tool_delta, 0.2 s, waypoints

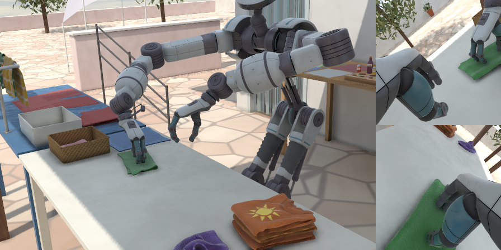R -258 721 1864, 0 100 -2, 41 -2 -91, 62, tips 22 17 153, 30 99 155, 6 99 154. L -46 586 1703, -17 98 -5, 94 18 27, 44, tips 21 -26 153, 29 -90 155, 6 -90 154. Base. Camera 747, -2 30 95, 100 5 0

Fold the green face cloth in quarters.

R500500502500500500501t499500500i500500500m500500500 L500500500500500500501t500500500i500500500m500500500 B500500500
